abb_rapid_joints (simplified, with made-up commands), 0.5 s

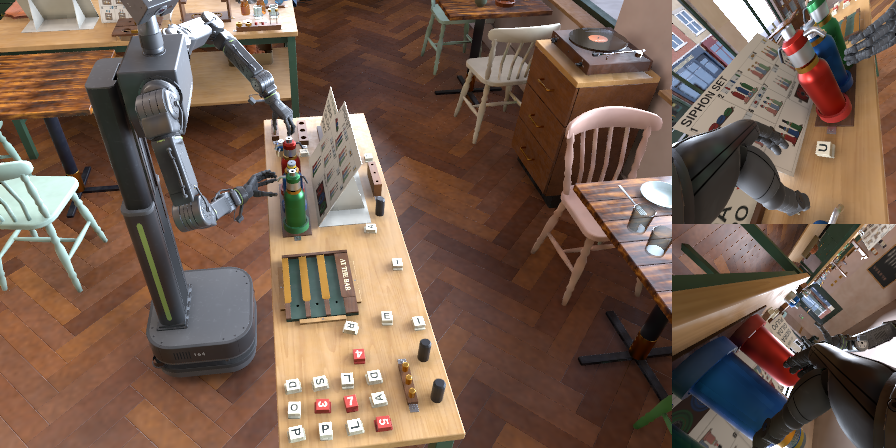R joints 14 36 -87 96 -100 -49 39, 368 -35 111, 100 0 0, 0 100 0, 81, tips 12 -8 104, 18 87 105, 3 87 106, -11 87 102, -24 86 87. L joints 61 75 -99 115 58 -24 11, 415 263 158, -1 0 -100, -75 66 0, 59, tips 13 -4 105, 20 -75 106, 5 -75 105, -9 -34 56, -18 -33 50. Torso joints 865. Base. Camera 414 -1614 1312, 8 74 -66, 99 -12 -1
T_ROB_R: MoveAbsJ [13.7,36.3,-86.8,96.0,-100.3,-49.0,39.0], v10, fine, tool0;
T_ROB_R: g_MoveTo 80.6;
T_ROB_R: Set_thumb [12.4,-8.2,104.0];
T_ROB_R: Set_index [17.9,86.8,105.0];
T_ROB_R: Set_middle [3.5,86.8,105.7];
T_ROB_R: Set_ring [-10.5,87.4,101.9];
T_ROB_R: Set_little [-23.7,86.1,86.8];
T_ROB_L: MoveAbsJ [60.6,75.0,-98.5,114.5,58.4,-24.0,10.8], v10, fine, tool0;
T_ROB_L: g_MoveTo 58.6;
T_ROB_L: Set_thumb [12.8,-3.5,104.7];
T_ROB_L: Set_index [20.0,-74.5,105.6];
T_ROB_L: Set_middle [5.2,-74.8,105.3];
T_ROB_L: Set_ring [-8.7,-33.6,55.6];
T_ROB_L: Set_little [-18.2,-32.6,49.8];
Set_torso [864.8];
Set_base [0.0,0.0,0.0];

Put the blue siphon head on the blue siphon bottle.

T_ROB_R: MoveAbsJ [13.7,36.5,-86.7,96.1,-100.3,-49.1,39.1], v10, fine, tool0;
T_ROB_R: Set_thumb [12.4,-8.1,104.1];
T_ROB_R: Set_middle [3.5,87.7,105.7];
T_ROB_R: Set_ring [-10.5,87.5,101.9];
T_ROB_R: Set_little [-23.7,86.4,87.2];
T_ROB_L: MoveAbsJ [38.7,75.8,-85.7,107.6,19.1,-22.2,57.7], v200, fine, tool0;
T_ROB_L: g_MoveTo 58.2;
T_ROB_L: Set_thumb [12.7,-3.5,104.7];
T_ROB_L: Set_index [19.4,-74.5,105.6];
T_ROB_L: Set_middle [5.5,-75.1,105.3];
T_ROB_L: Set_ring [-8.8,-33.7,54.7];
T_ROB_L: Set_little [-18.0,-32.6,49.9];
